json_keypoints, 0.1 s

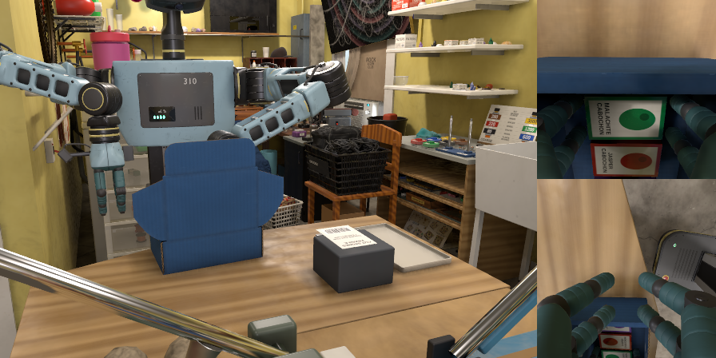R 408 -157 1007, 8 2 -100, -99 -15 -8, 21, tips 19 -19 131, 19 19 131, -19 19 132, -19 -19 131. L 406 86 900, 0 1 -100, 98 18 0, 81, tips 19 48 131, 19 -49 131, -19 -48 131, -19 48 131. Base. Camera 1383 -45 1290, -95 22 -24, 23 97 -1
{"right": {"points": [398.1, -159.2, 1126.3, 427.9, -154.0, 1008.4, 387.2, -160.3, 1005.0], "thumb": [18.6, -18.6, 131.3], "index": [18.6, 19.0, 131.4], "middle": [-18.6, 18.9, 131.7], "ring": [-18.6, -19.3, 131.5]}, "left": {"points": [406.1, 85.1, 1019.6, 455.7, 94.7, 899.6, 356.3, 77.0, 899.5], "thumb": [18.6, 48.4, 131.2], "index": [18.6, -48.7, 131.3], "middle": [-18.6, -48.4, 131.2], "ring": [-18.6, 48.1, 131.3]}, "base": [0.0, 0.0, 0.000]}

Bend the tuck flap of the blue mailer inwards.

{"right": {"points": [406.8, -137.0, 1167.7, 440.1, -130.8, 1050.8, 399.8, -137.4, 1046.2], "thumb": [18.6, -18.8, 131.3], "index": [18.6, 18.2, 131.0], "middle": [-18.6, 18.7, 131.3], "ring": [-18.6, -18.5, 131.0]}, "left": {"points": [401.9, 86.2, 1065.6, 451.9, 95.1, 945.6, 352.0, 76.7, 945.6], "thumb": [18.6, 48.1, 131.2], "middle": [-18.6, -48.3, 131.2], "ring": [-18.6, 47.8, 131.3]}}
